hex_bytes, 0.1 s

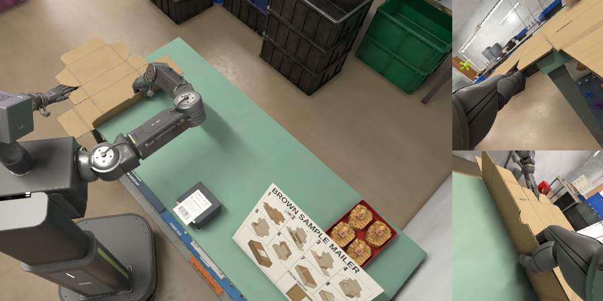R -303 1260 949, 4 100 -1, -94 4 33, 0, tips 17 35 102, 16 49 105, 4 43 103, -9 38 99, -23 45 92. L -654 1344 961, 21 96 18, -50 26 -82, 25, tips 46 -87 63, 22 -121 81, 3 -129 86, -14 -122 81, -34 -103 72. Base. Camera 2084, 4 88 48, 100 -4 0

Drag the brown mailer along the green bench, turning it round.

80B8068038187FB8D2FD78027F07FE7FE81A80180081880080080C7FF80080C80081E786823800800800B10800800800800800800800800800800800800800800800800800800
